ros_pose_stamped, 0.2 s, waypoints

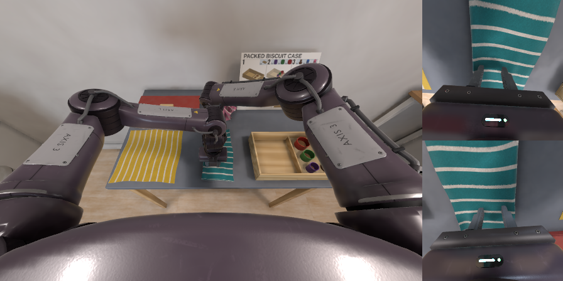R 561 -12 18, -1 0 -100, 1 100 0, 40. L 397 -7 20, 0 0 -100, -1 -100 0, 40. Base. Head 0 56. Camera 128 0 623, 55 0 -83, 0 -100 0
right_pose: {position: {x: 0.5613, y: -0.0121, z: 0.0181}, orientation: {x: -0.003, y: -1.000, z: 0.001, w: 0.003}}
right_gripper: {position: 0.0396}
left_pose: {position: {x: 0.3971, y: -0.0073, z: 0.0198}, orientation: {x: -1.000, y: 0.003, z: 0.000, w: 0.001}}
left_gripper: {position: 0.0399}
base: {forward: 0.0000, left: 0.0000, turn_left: 0.000}
head: {pan: 0.001, tilt: 0.978}

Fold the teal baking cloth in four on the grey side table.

right_pose: {position: {x: 0.5625, y: -0.0175, z: 0.0331}, orientation: {x: -0.029, y: -1.000, z: 0.001, w: 0.004}}
right_gripper: {position: 0.0335}
left_pose: {position: {x: 0.4025, y: -0.0029, z: 0.0342}, orientation: {x: -1.000, y: 0.025, z: -0.001, w: -0.001}}
left_gripper: {position: 0.0339}
base: {forward: 0.0002, left: 0.0000, turn_left: 0.000}
